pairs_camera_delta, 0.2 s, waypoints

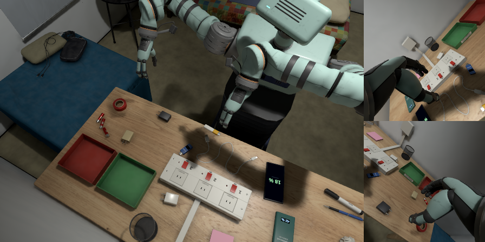R -119 -189 833, 8 54 84, -48 76 -45, 55, tips 13 5 105, 20 71 105, 5 74 105. L 149 -15 726, 1 51 86, 50 -75 44, 51, tips 13 -6 105, 20 -69 105, 5 -72 105. Camera 881, 0 -51 -86

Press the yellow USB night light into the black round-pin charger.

R: position x=+6 y=+34 z=+36 rotation rx=-1.5 ry=+1.7 rz=-0.4 grip=-8 thumb thumb_x=+0 thumb_y=+6 thumb_z=+0 index index_x=+0 index_y=-3 index_z=+0 middle middle_x=+0 middle_y=-3 middle_z=+0 | L: position x=-4 y=+4 z=+53 rotation rx=+0.1 ry=+0.6 rz=+0.9 grip=-19 thumb thumb_x=+0 thumb_y=-12 thumb_z=+0 index index_x=+0 index_y=+5 index_z=+0 middle middle_x=+0 middle_y=+12 middle_z=+0
